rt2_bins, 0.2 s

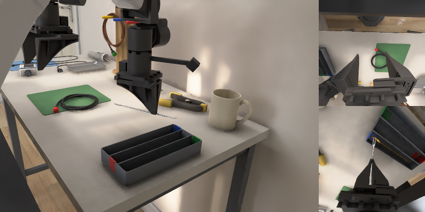R 481 -201 71, 0 -1 -100, -89 -46 1, 2. L 272 32 163, -4 -1 -100, -12 99 -1, 75. Camera 110 -664 339, 59 70 -40, 78 -62 5

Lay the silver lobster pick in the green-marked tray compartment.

0 116 113 131 128 127 56 255 128 128 128 128 128 128 0
